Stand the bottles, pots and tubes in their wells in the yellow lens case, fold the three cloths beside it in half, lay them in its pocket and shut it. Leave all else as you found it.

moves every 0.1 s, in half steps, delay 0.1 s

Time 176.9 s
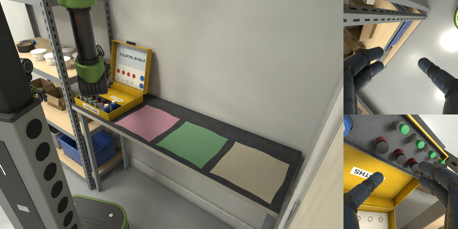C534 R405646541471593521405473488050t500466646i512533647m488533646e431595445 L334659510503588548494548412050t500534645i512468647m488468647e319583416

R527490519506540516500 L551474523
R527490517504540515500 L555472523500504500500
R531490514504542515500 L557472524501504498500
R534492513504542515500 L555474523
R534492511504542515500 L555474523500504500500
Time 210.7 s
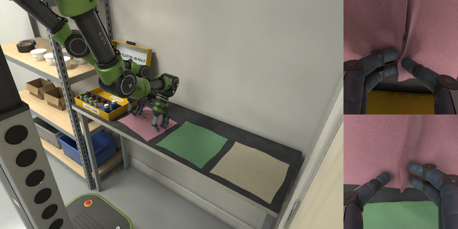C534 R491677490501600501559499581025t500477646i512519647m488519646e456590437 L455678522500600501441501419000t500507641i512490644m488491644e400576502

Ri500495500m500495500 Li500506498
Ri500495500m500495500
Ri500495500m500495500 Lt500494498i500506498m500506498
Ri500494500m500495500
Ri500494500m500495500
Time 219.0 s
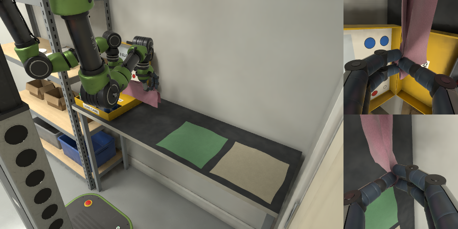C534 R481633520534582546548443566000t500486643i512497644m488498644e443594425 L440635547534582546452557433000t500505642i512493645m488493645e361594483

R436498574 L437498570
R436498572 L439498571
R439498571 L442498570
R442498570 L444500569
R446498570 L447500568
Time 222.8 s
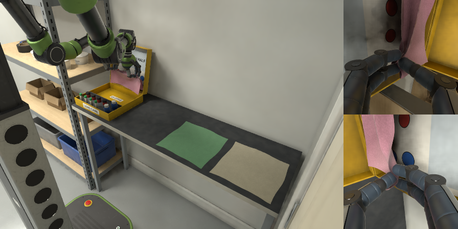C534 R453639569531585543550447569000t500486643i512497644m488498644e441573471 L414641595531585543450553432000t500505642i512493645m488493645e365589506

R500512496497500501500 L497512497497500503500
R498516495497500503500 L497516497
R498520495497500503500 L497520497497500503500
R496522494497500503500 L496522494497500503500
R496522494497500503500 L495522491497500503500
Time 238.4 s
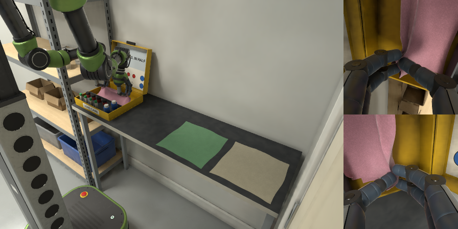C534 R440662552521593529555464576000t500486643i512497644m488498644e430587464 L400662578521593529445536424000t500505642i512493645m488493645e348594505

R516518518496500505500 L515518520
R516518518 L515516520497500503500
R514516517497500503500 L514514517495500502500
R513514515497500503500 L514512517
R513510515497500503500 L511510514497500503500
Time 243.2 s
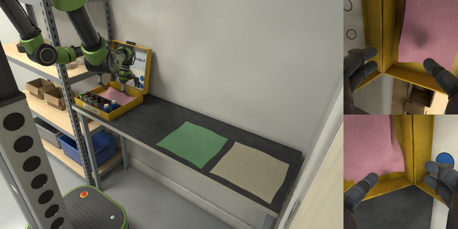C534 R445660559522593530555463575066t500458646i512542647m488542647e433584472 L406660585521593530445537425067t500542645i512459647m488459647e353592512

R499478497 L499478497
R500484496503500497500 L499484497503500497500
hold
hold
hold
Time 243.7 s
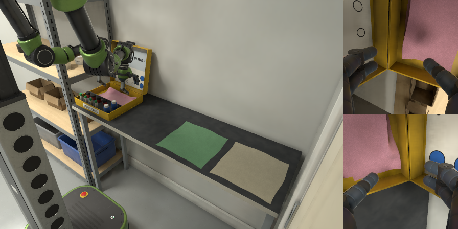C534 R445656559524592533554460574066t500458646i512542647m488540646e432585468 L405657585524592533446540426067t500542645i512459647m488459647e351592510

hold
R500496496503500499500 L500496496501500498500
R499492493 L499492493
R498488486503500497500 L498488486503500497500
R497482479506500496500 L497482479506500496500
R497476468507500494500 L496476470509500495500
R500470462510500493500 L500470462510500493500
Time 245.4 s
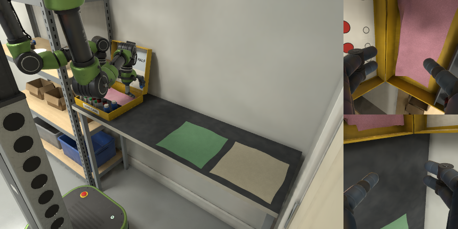C534 R458648533529587541551450570066t500458646i512542647m488540646e430594439 L419648561529586541449550430067t500542645i512459647m488459647e344595497

R560498426 L562496432501502498500
R555498433501502498500 L558496436
R546498442 L549496445
R538496451 L540496455
R527498464 L528496467
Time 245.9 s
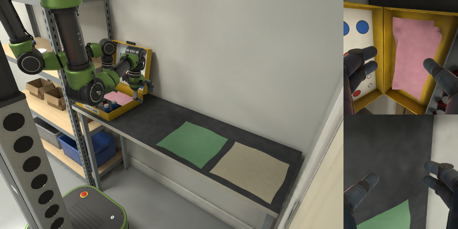C534 R470647519530586541551449570066t500458646i512542647m488540646e428595429 L432647548530586542449551431067t500542645i512459647m488459647e347594497

R518498475 L519498478
L508498486
hold
hold
hold
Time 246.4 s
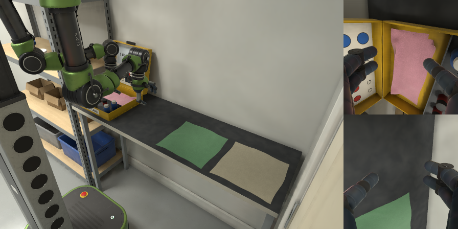C534 R474647514530586541551449569066t500458646i512542647m488540646e427595427 L436647543530586541449551431067t500542645i512459647m488459647e349594497

hold
hold
L498500499
R497498501 L497500501
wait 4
B500498500
B499492500
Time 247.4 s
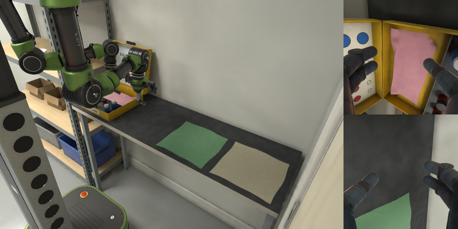C534 R474647515530586541551449569066t500458646i512542647m488540646e427595427 L436647543530586541449551431067t500542645i512459647m488459647e349594497

R501500498 B499483500
B498473500
B498464500
B497456500
B496450500
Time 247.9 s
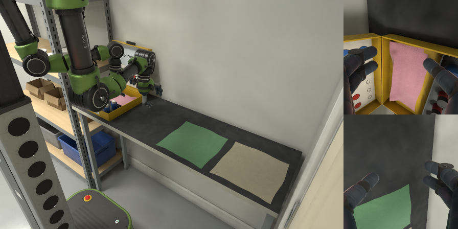C534 R484647507531586541550449570066t500458646i512542647m488540646e435595420 L445647535531586541450551431067t500542645i512459647m488459647e358594490

B496444500
B496440500
B495437500
B495435499
B495433499
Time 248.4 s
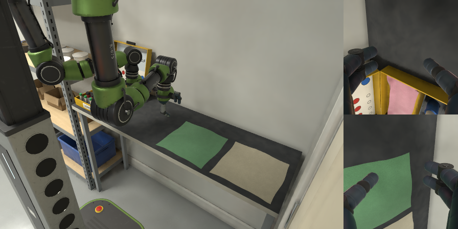C534 R508647486530586541551449570066t500458646i512542647m488540646e458595401 L470647515530586541449551431067t500542645i512459647m488459647e380594471

B495434500
B495436500
B496439500
R496498500 B496444500
B497450500
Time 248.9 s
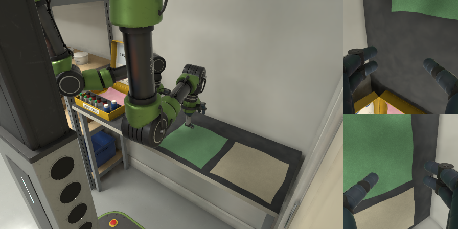C534 R535647464530586541551449569066t500458646i512542647m488540646e485595379 L496647493530586541449551431067t500542645i512459647m488459647e407594448

B497457499
B498464500
B498473500
B499482500
B499491500
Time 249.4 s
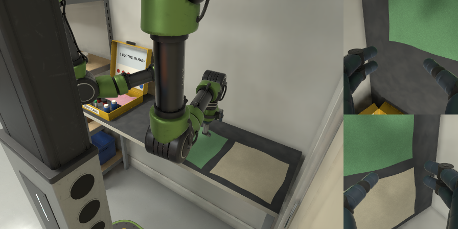C534 R550647451530586541551449569066t500458646i512542647m488540646e501595365 L512647480530586541449551431067t500542645i512459647m488459647e424594435

hold
hold
hold
hold
hold
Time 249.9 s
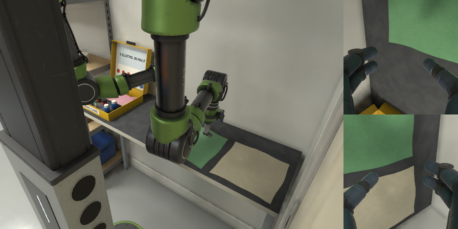C534 R550647451531586541551449569066t500458646i512542647m488540646e503595363 L512647480530586541449551431067t500542645i512459647m488459647e425594433

R501502498 L502502496
R499506497499500502500 L499506497497500501500
R498512499497500503500 L498514499497500503500
R498520499493500506500 L497520501493500506500
R497528501490500507500 L497530501490500507500
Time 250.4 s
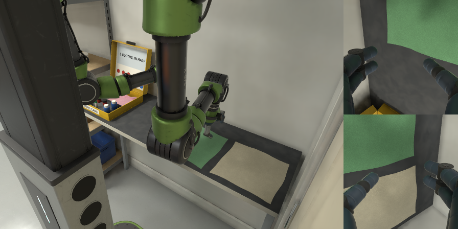C534 R551648451530587540551450570066t500458646i512542647m488540646e503595364 L512648479530587540449550430067t500542645i512459647m488459647e426594433

R498536499488500508500 L500536500488500508500
R500542500487500509500 L500544500487500509500
R501548498486500511500 L498548499486500511500
R500550500483498512500 L498548499483500512500
R500548500483498514500 L498548499483500514500
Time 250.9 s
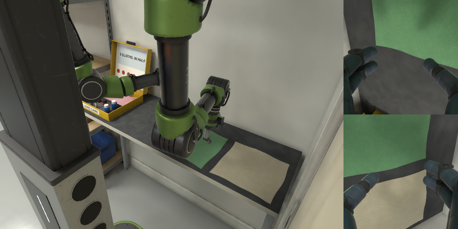C534 R551657451524592532554460574066t500458646i512542647m488540646e506595368 L512657480524591533446540426067t500542645i512459647m488459647e430593436

R500546500481500513500 L500546500481498513500
R500544500481500513500 L500544500481498513500
R500542500481500513500 L502542501481500513500
R500538500480500515500 L500538500481500513500
R500534500480500515500 L500534500481500513500
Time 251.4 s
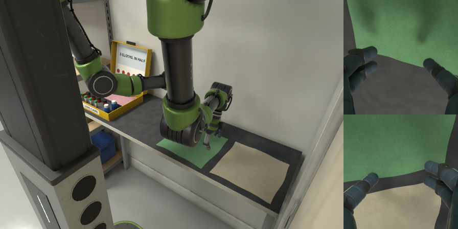C534 R551667451515597520557475579066t500458646i512542647m488540646e511594377 L512667479515597520443525422067t500542645i512459647m488459647e438591441

R500530500483500514500 L499532502481500513500
R499528502483500512500 L499528502483500514500
R499524502484500510500 L500524500483500512500
R499522502486500511500 L500522500486500511500
R498520499487500509500 L498520499488500508500
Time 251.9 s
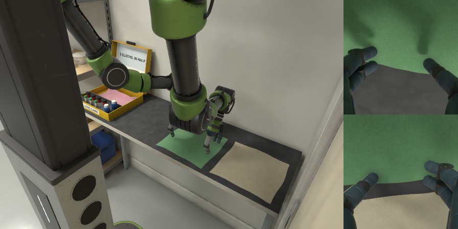C534 R551673451506600508558490581066t500458646i512542647m488540646e517591387 L512673480505600508442509419067t500542645i512459647m488459647e448586448

R498516499490500507500 L498516499490500507500
R498512499494500504500 L496514498
R499510497497500503500 L498510499497500503500
R498508499 L496508498
R499506497 L498506499497500501500
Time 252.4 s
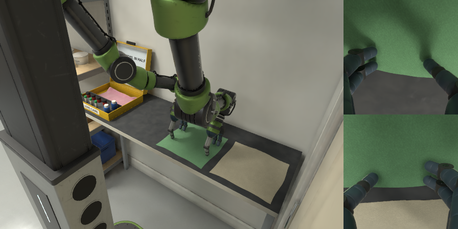C534 R551676451501600502559498581066t500458646i512542647m488540646e520588393 L512677479501600502441503419067t500542645i512459647m488459647e455582452

R498506499 L498504499
hold
hold
R498504499500500500500t500499500
hold
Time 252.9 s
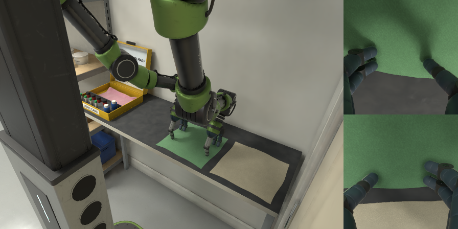C534 R551677451501600501559498581066t500458645i512542647m488540646e521588395 L512677480501600501441501419066t500542645i512459647m488459647e456581454

Ri500499499 Li500501499
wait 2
R499504497500500500500t500508500i500492500m500491500 L499504497t500492500i500508500m500508500
Rt500512500i500488500m500488500 L499504497499500502500t500488500i500512500m500512500
Rt500512500i500488500m500488500 Lt500488500i500512500
Rt500498500i500488500m500488500 L498504499t500488500i500512500m500499500
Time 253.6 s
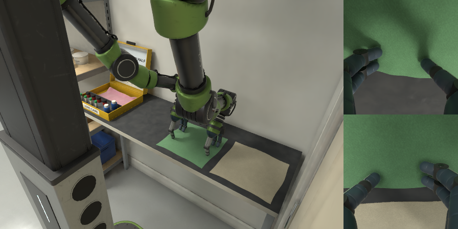C534 R551677451500600501558499581054t500463645i512533646m488536647e521587395 L512677480501600501441501419054t500535646i512468646m488462647e457581454

Ri500495500m500488500 Lt500498500i500502500m500503500
Ri500495500m500501500 Lt500492498i500505499m500510499
Rt500504500i500499500m500498500 Lt500486496i500509498m500516498
Rt500512499i500495499m500493499 Lt500484495i500511497m500517497
Rt500517497i500491497m500488497 Lt500488496i500510497m500517497
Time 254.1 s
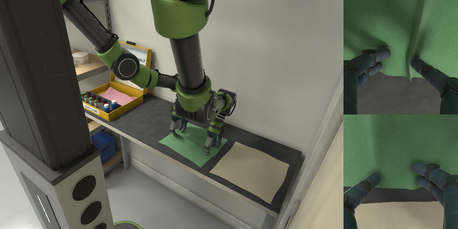C534 R551677451501600501558499581048t500463645i512524646m488532647e521588395 L513677480500600501441501419030t500521643i512480645m488468646e458580454

Rt500518496i500489497m500485497 Lt500492498i500508498m500513498
Rt500514496i500490497m500486497 Lt500494499i500506499m500509499
Rt500510498i500491498m500489498 Lt500498501i500504501m500505500
Rt500507499i500493499m500490499 Lt500501502i500501501m500501501
Ri500495500 Lt500503503i500500502m500499502
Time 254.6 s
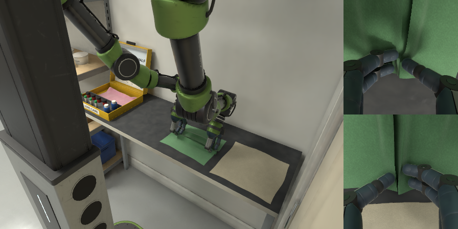C534 R551678451500600501558499581012t500484641i512510643m488516644e521588395 L512678480500600500441500419007t500510641i512488644m488484644e458580454

Rt500500501i500498501m500497500 Lt500503503i500499502m500498502
Rt500497502i500500502m500500501 Lt500503502
Rt500496503i500502502m500502502
Rt500496503i500502502 Lt500501501
Rm500502502 Lt500501501i500499501m500498501
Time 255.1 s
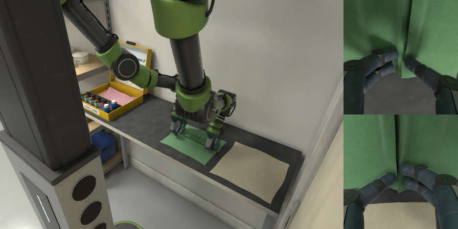C534 R551677451501600501558499581008t500485643i512508644m488512644e521588395 L512677480500600500441500419011t500514644i512488645m488483645e457580454

Lt500502501i500498501
R498498499 L498498499
Ri500500501
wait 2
R498498499
hold
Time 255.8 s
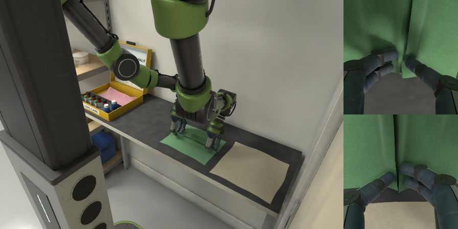C534 R551677451500600501558499581011t500483644i512509646m488513646e521588395 L512677480500600500441500419013t500515645i512487646m488483646e457580454

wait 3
R498500499t500498501i500503501m500502501 Lt500503501i500497501m500497501
R496502498t500489502i500514502m500512502 L498502499t500512502i500487502m500489502
Rt500479501i500527501m500523501 L496502498t500523501i500476501m500480501
Rt500477500i500528500m500525500 Lt500524500i500474500m500479500
Rt500480500i500526499m500523499 L496504498t500522499i500477499m500481499
Rt500485499i500520498m500517498 Lt500516499i500481499m500484500
